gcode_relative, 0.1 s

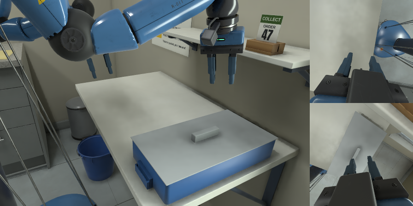R 607 -224 1074, 19 4 -98, 78 -62 12, 36. L 322 117 1004, 18 -18 -97, -98 -12 -16, 50. Base. Camera 286 -679 1257, 26 86 -44, 96 -29 1

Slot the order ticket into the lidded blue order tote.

T1 G91 G1 X2.8 Y0.0 Z10.2 A-0.6 B-0.9 C2.7 S33.8
